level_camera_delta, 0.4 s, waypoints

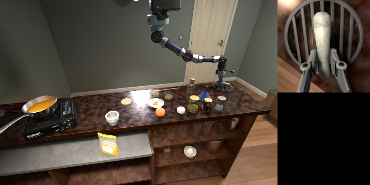R 789 683 1243, 15 98 -11, -60 0 -80, 24. Base. Camera 1786, -3 52 85, 100 5 0

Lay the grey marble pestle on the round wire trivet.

R500515500500500500476
